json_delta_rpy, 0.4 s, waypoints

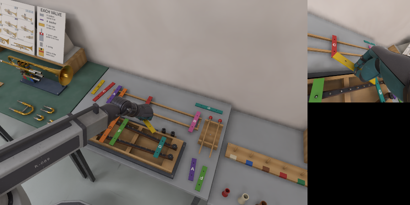R 712 1 105, 3 4 -100, 96 -26 2, 4, tips 16 40 120, 23 55 121, 6 62 123, -8 29 64, -17 31 57. Base. Camera 263 -474 1000, 48 43 -76, 68 -74 1

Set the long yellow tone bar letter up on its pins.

{"arm": {"position": {"x": -73.5, "y": 56.4, "z": -0.2}, "rotation": {"roll": -1.3, "pitch": -1.3, "yaw": -33.7}, "grip": 0.01, "thumb": {"thumb_x": 0.7, "thumb_y": 6.6, "thumb_z": -2.7}, "index": {"index_x": 0.0, "index_y": -0.3, "index_z": 0.4}, "middle": {"middle_x": -0.1, "middle_y": -4.9, "middle_z": -1.7}, "ring": {"ring_x": -0.4, "ring_y": 0.3, "ring_z": -0.8}, "little": {"little_x": 0.8, "little_y": 0.0, "little_z": 0.5}}, "base": {"forward": 0.0, "left": -0.1, "turn_left": 0.0}}
